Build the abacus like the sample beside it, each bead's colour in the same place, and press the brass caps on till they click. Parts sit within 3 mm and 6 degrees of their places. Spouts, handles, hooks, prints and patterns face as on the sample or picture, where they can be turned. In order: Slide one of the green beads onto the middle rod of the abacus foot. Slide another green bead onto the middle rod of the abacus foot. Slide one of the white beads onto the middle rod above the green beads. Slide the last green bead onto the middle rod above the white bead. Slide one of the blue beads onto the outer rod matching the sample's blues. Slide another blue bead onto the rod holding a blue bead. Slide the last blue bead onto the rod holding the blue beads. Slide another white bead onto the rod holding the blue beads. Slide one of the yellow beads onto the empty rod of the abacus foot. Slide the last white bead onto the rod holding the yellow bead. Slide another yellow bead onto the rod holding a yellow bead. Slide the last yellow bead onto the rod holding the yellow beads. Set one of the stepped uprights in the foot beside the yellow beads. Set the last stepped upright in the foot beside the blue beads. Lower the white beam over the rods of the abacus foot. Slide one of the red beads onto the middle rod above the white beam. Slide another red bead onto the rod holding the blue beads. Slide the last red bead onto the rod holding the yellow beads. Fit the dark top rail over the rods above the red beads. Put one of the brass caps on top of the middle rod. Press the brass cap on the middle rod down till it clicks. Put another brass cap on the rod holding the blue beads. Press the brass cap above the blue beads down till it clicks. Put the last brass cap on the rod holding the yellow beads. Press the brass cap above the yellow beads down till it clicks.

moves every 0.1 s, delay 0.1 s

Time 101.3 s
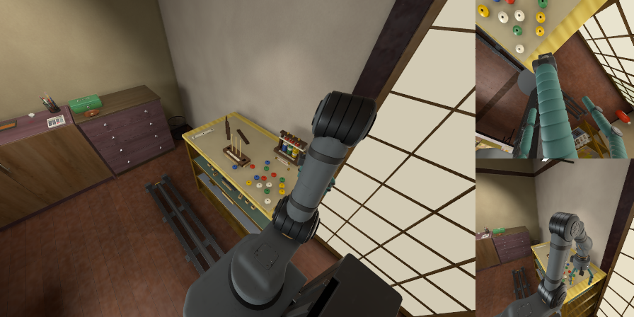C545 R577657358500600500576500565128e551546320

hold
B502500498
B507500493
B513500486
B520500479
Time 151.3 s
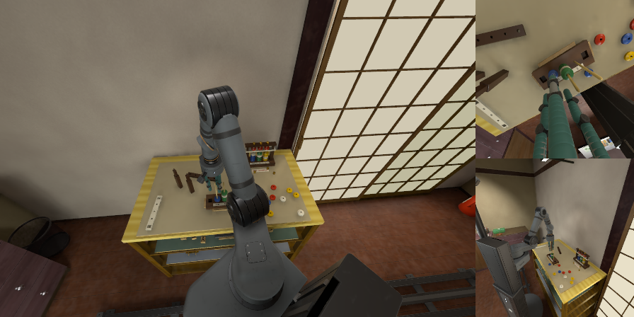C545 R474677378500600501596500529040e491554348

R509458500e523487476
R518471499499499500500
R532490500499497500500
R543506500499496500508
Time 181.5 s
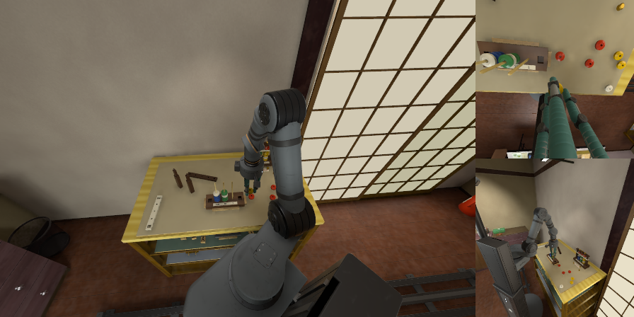C545 R515674372500600501560499580032e527552339

R462471515
R466479514
R476494510
R486508506
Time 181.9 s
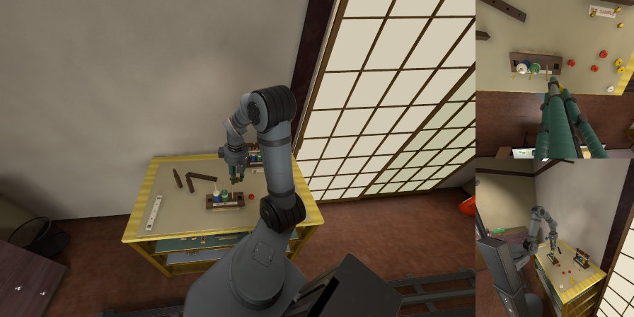C545 R499662379500600501560499580032e519550338

R494509503
R499504501
hold
hold
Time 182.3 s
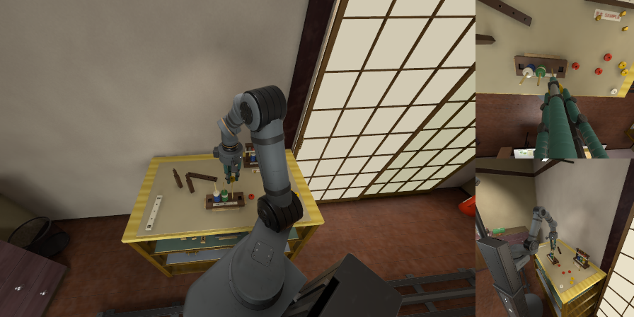C545 R495664380500600501560499580032e516552340

hold
R500507500
R500515500
R500522500
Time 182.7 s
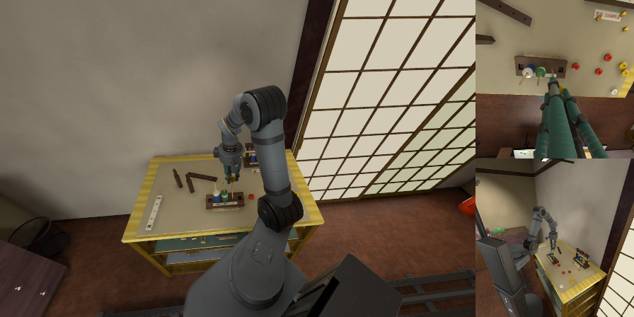C545 R495665380500600501560499580032e516552341

R500527500
R500538500
R500547500
R500551500e487532527
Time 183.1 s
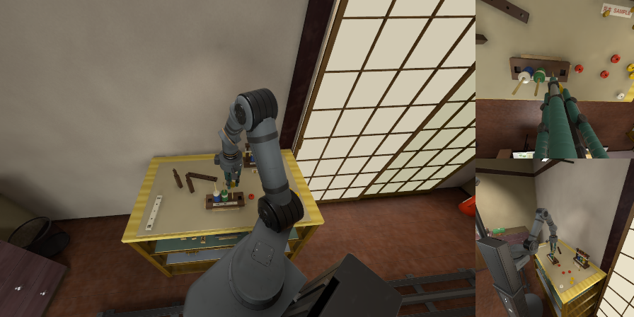C545 R495678380500600500560499580032e512557348

R500550500
R500541500
R500531500500500501510
R499517500500500500508
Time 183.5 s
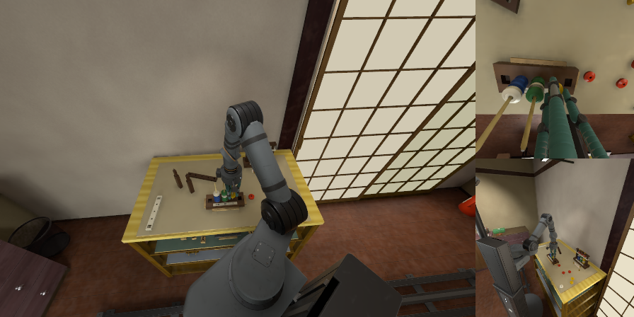C545 R495697380500600500560500580032e506571359

R500507500
hold
hold
hold
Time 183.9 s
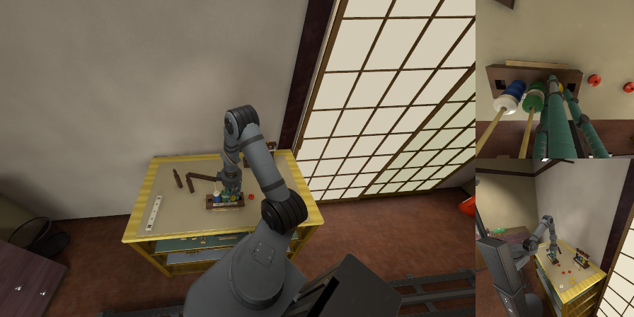C545 R495704380500600500560500580040e505575362

hold
hold
R500489500
R500476500
R500462500
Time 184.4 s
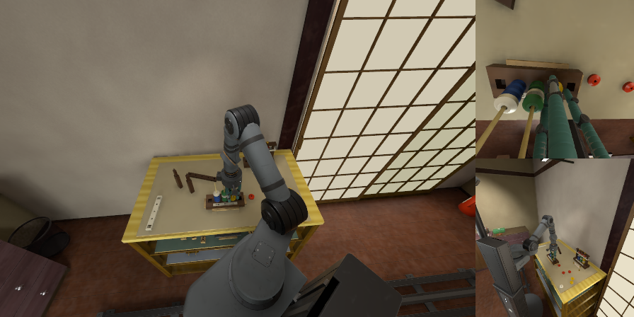C545 R495702380500600500560500580040e505573361

R500452499
R500446500
R501446500
R505452499
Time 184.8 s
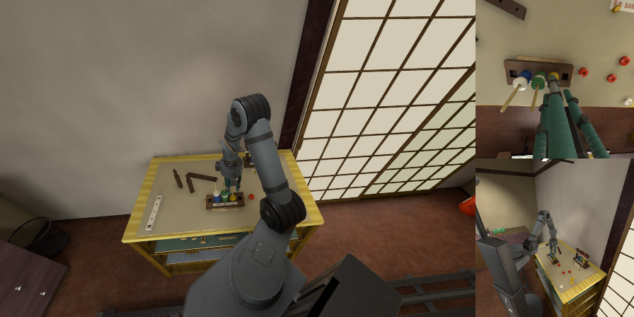C545 R495685380500600501560499580040e511560350

R511461497
R523480495
R535498493500500500508
R545512492
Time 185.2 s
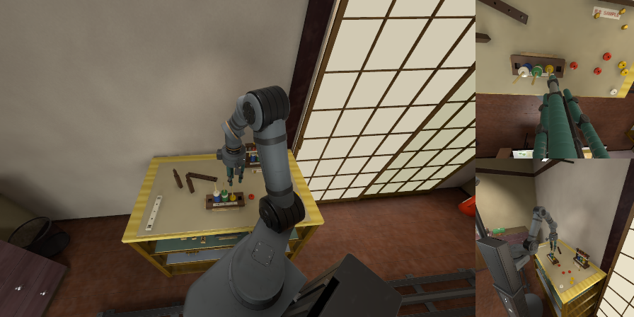C545 R500666379500600501560499580040e519552340

R550518490
R552521489
R551521489
R551520489e530509503
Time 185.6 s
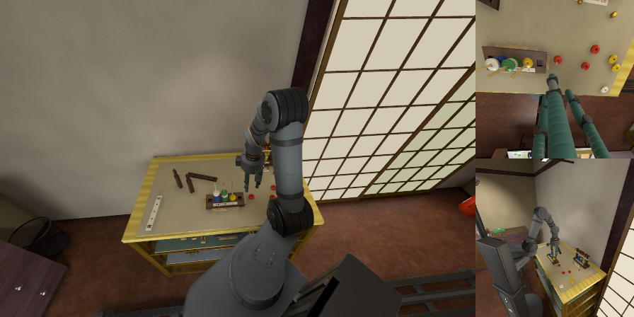C545 R521673375500600501560499580048e530552339

R551520489e531510503
R551520489e531511505
R551520490e533512505
R551521490
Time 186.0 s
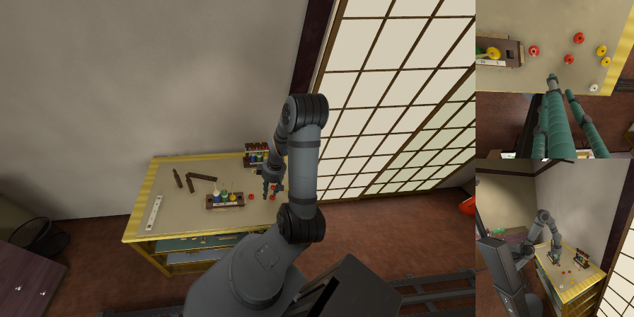C545 R543682370499600501560499580048e543556341

R552521489
R551520489e536513509
R551520490e537514510
R548521491e537516508
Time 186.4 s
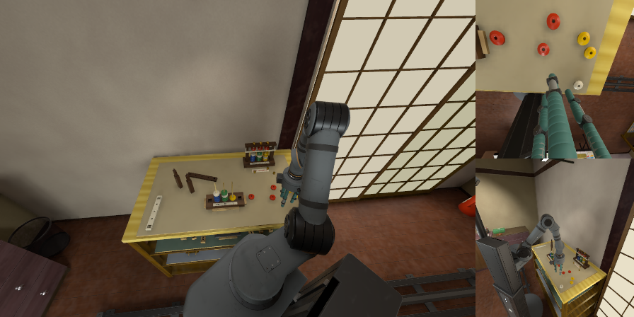C545 R565691365499600501560500580048e560562344

R546522491e537520505
R534522492e529520507
R519521496
R507514500
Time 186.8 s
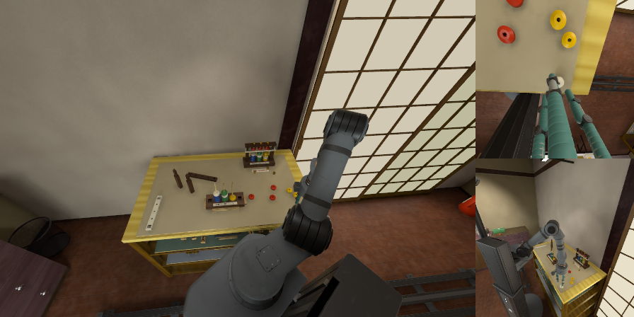C545 R584701361499600501560500580048e575570347

hold
R500500500
hold
hold
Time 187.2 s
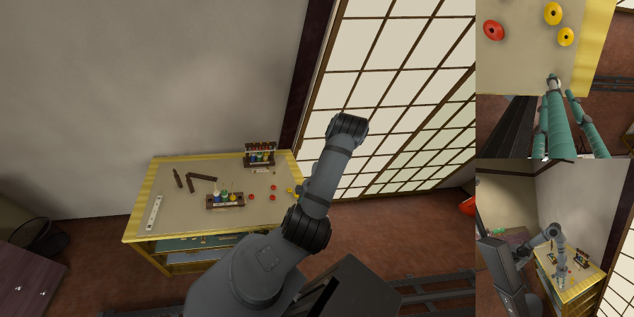C545 R586704361500600501560499580048e578573348

hold
R500506500
R500512500
R500515500
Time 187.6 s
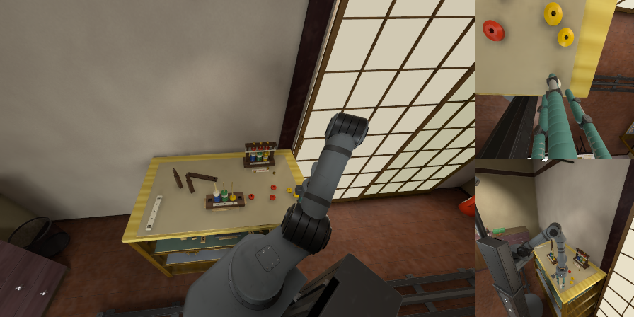C545 R586705361500600501560499580048e578574349

R500515501500500500460
R500510500500500500460
R500504500500500500460
R500501500500500500460
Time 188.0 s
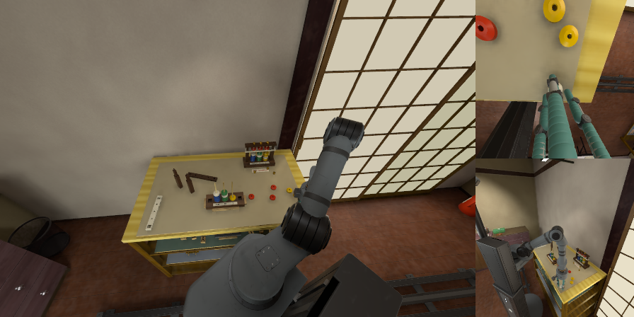C545 R586711361500600501560499580044e579579352

hold
hold
hold
hold
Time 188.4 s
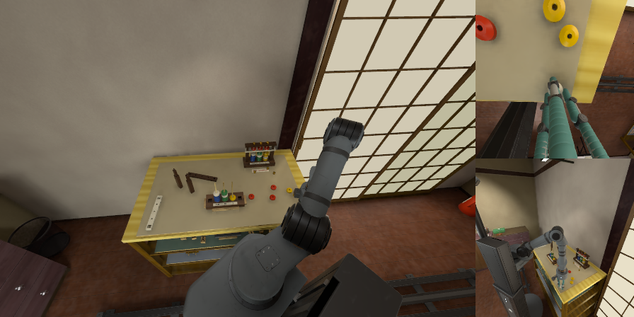C545 R586711361500600501560499580032e580579352

R499490500
R496479500
R488468502
R478462504
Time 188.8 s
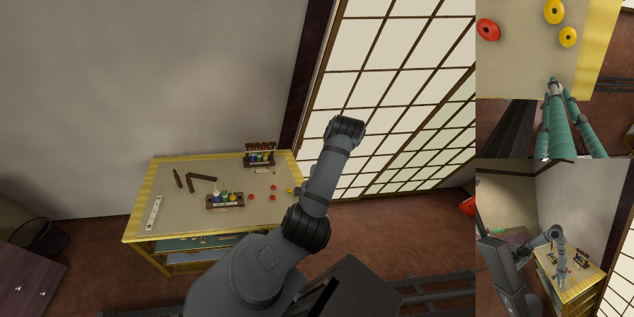C545 R585707361500600501560499580032e578575350

R468463507
R460469509
R454475510
R451479510
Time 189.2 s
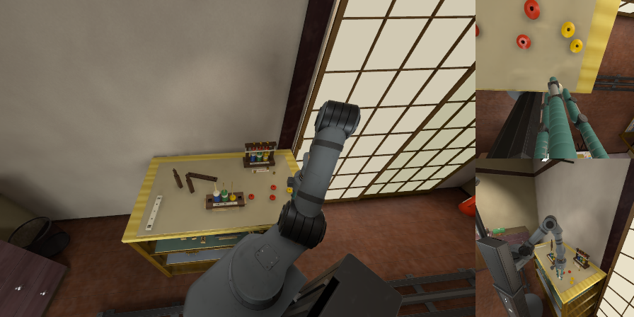C545 R573691364501600501560499580032e564562346

R450481510
R451481510
R451481510
R451481510
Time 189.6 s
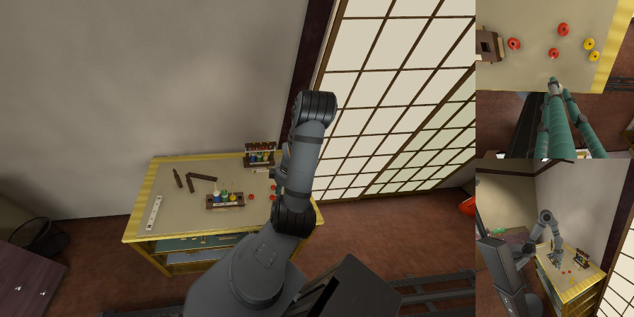C545 R552682368501600501560499580032e546555344

R451481510
R451481510
R452482510
R452482511
